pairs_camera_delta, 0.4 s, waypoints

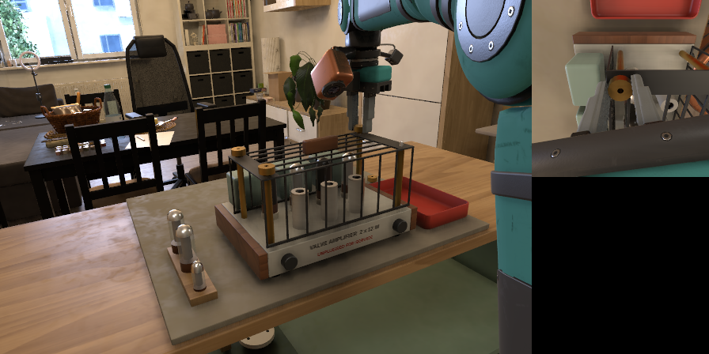R 199 -109 793, 6 94 35, 62 24 -75, 26. Camera 399, -6 -94 -35

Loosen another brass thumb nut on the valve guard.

position x=-1 y=+1 z=+0 rotation rx=-2.4 ry=-36.3 rz=-13.4 grip=-13
